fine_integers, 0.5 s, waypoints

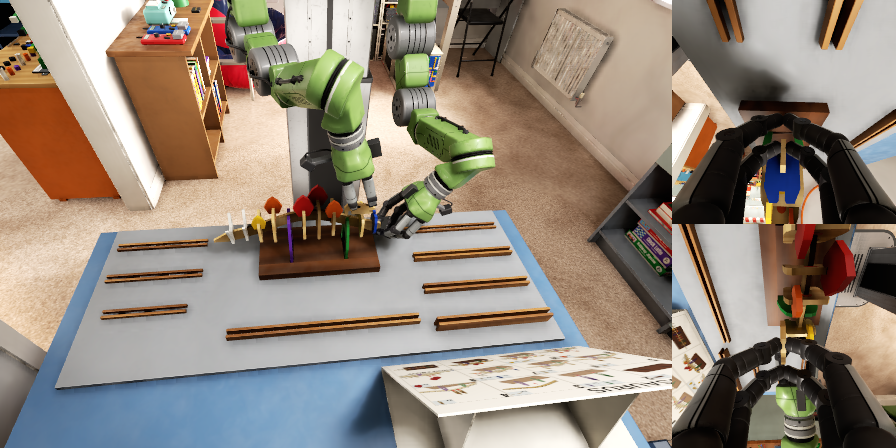R 486 12 214, -2 25 -97, -100 -2 2, 0, tips 19 -8 145, 18 7 146, -18 4 146, -18 -5 145. L 456 86 82, 0 -58 -82, 100 0 0, 0, tips 19 5 147, 18 -8 146, -18 -9 147, -18 9 146. Base. Camera 987 -115 698, -67 10 -74, 11 99 4
48583,1168,21355,-21158,20753,2919,0,1864,-795,14524,1842,734,14583,-1842,393,14552,-1842,-544,14535,45593,8591,8158,18697,18722,-5946,0,1859,489,14650,1842,-805,14630,-1842,-936,14653,-1842,900,14642,0,0,0

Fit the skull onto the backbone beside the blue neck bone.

45490,7800,18897,-21141,20721,3017,0,1876,1631,13043,1842,-2822,12082,-1842,-3040,12004,-1842,2917,12071,45605,8634,8156,18697,18728,-5941,0,1859,171,14524,1842,-437,14406,-1842,-405,14438,-1842,389,14486,7,10,2
